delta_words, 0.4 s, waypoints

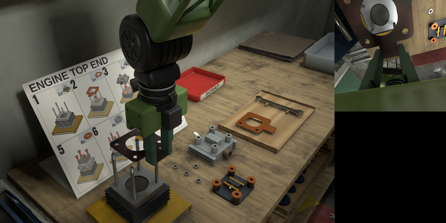R -20 422 495, 0 100 -1, 70 0 72, 31. Base. Camera 614, -1 54 84, 100 1 0

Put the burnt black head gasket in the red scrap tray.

R right 59 up 24 away 147 ccw 1 close 30 B500500500
